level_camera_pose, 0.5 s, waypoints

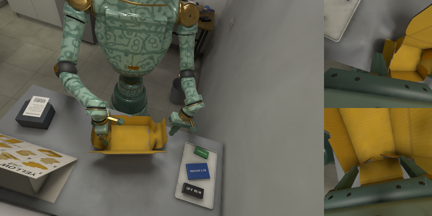R -107 816 388, 14 99 2, 5 1 -100, 110. L 205 798 401, -28 92 -27, -95 -30 -7, 0. Base. Camera 901, 16 82 56, 98 -19 0
R473704347514599502505501400110 L551699350472592473405470493000 B500500500

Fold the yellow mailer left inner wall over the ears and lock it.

R473706347514599503505502400110 L548702351465590475408462494000
